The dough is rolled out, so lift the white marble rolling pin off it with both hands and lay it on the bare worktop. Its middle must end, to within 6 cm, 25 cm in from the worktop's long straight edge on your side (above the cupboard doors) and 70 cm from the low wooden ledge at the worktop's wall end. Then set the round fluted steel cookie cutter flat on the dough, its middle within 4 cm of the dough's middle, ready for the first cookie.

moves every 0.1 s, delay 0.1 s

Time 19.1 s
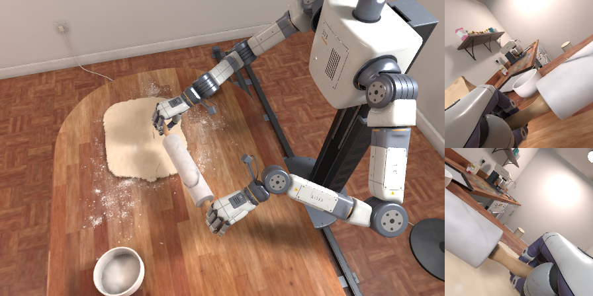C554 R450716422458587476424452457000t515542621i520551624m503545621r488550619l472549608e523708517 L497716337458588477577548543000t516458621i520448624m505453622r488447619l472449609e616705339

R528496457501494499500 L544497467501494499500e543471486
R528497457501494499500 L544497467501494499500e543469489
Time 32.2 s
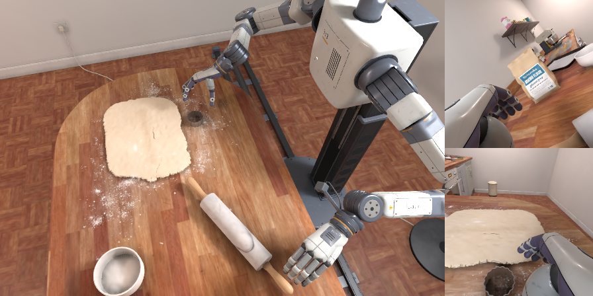C554 R479715461481585452403489520087t515495624i521598626m504598626r488599622l472599605e530697558 L548703306456582463563557553062t515492624i521415625m504415625r487415622l472412609e666689347

R499508495t500506501i499498500m500499500
R497517490t500501500i499500500m500501500
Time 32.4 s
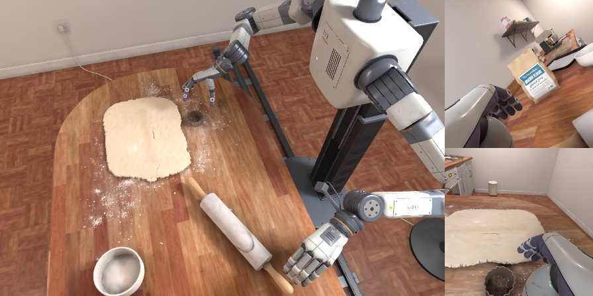C554 R479715460481585452403489520087t515496624i521598626m504598626r488598622l472598605e530697558 L548703306456582463563557553062t515492624i521415625m504415625r487415622l472412609e666689347

R494525485t500506501i500497501m500499500
R493530483t500498500i501500500
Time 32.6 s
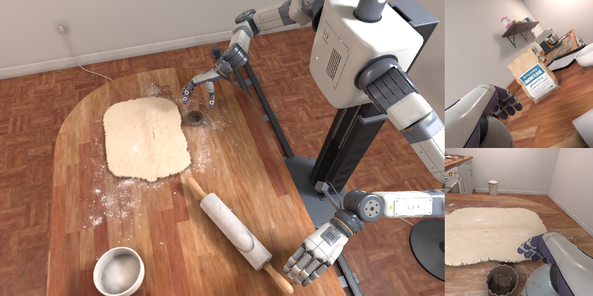C554 R478719458481585452403489520084t515498625i521597626m504598626r488598621l472598606e531700555 L548703306456582463563557553062t515492624i521415625m504415625r487415622l472412609e666689347

R495527485e501511486
R496519489i500501499e500507490
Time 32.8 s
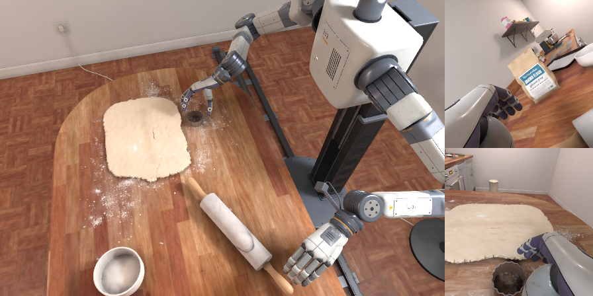C554 R477725455481585452403490520081t515500625i521596626m504597626r488598621l472598606e531702553 L548703306456582463563557553062t515492624i521415625m504415625r487415622l472412609e666689347

R498510494
hold
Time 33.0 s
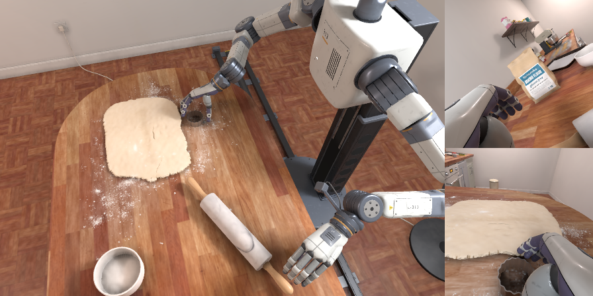C554 R476729452481585452403489520084t515497625i522597626m504597626r488598622l472598606e531703551 L548703306456582463563557553062t515492624i521415625m504415625r487415622l472412609e666689347

hold
hold
